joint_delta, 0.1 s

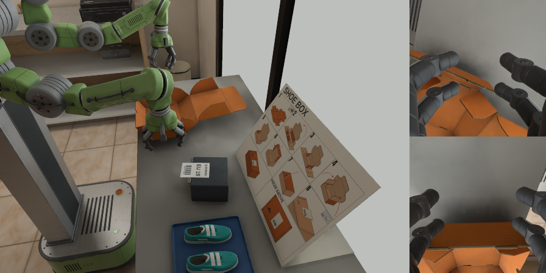R joints 16 -25 82 48 140 141 -68, 458 -245 90, -1 25 -97, -100 -2 0, 78, tips 18 -47 147, 18 47 146, -18 47 147, -18 -47 147. L joints 10 -13 81 44 114 161 -54, 484 244 136, -8 -11 -99, 90 41 -12, 41, tips 18 30 146, 18 -27 146, -18 -28 145, -18 27 145. Torso joints 714. Base. Camera 483 -938 658, 12 77 -63, 98 -18 -2

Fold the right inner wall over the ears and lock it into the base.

R501495506500497504496506t500497500i500503500m500503500r500497500 L478557454507481525592507t500502501i500496501m500496501r500504501 B500500500
